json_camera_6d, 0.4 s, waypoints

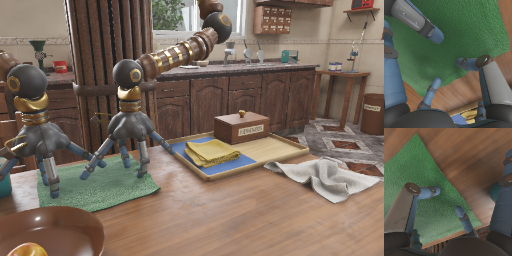R -384 157 722, 2 95 32, -62 -23 75, 62, tips 0 -40 179, 146 0 157, 0 41 179, -146 0 158. L -180 122 816, -1 96 29, -63 -23 74, 62, tips 0 41 179, 146 0 157, 0 -41 179, -146 0 158. Base. Camera 389, 0 -95 -30
{"right": {"position": [-0.384, 0.157, 0.722], "rotation": [-0.782, 0.214, -0.585, -0.622, -0.234, 0.747], "gripper": 0.062, "thumb": [0.000, -0.040, 0.179], "index": [0.146, 0.000, 0.157], "middle": [0.000, 0.041, 0.179], "ring": [-0.146, 0.000, 0.158]}, "left": {"position": [-0.180, 0.122, 0.816], "rotation": [-0.777, 0.172, -0.606, -0.629, -0.235, 0.741], "gripper": 0.062, "thumb": [0.000, 0.041, 0.179], "index": [0.146, 0.000, 0.157], "middle": [0.000, -0.041, 0.179], "ring": [-0.146, 0.000, 0.158]}, "base": [0.000, 0.000, 0.000]}

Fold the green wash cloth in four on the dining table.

{"right": {"position": [-0.385, 0.159, 0.723], "rotation": [-0.782, 0.214, -0.585, -0.623, -0.233, 0.747], "gripper": 0.064, "thumb": [0.000, -0.041, 0.179], "index": [0.146, 0.000, 0.158], "middle": [0.002, 0.043, 0.179], "ring": [-0.146, 0.000, 0.157]}, "left": {"position": [-0.181, 0.132, 0.821], "rotation": [-0.777, 0.172, -0.606, -0.629, -0.234, 0.741], "gripper": 0.063, "thumb": [0.000, 0.041, 0.179], "index": [0.146, 0.000, 0.158], "middle": [0.000, -0.041, 0.179], "ring": [-0.146, 0.000, 0.157]}, "base": [0.000, 0.000, 0.000]}
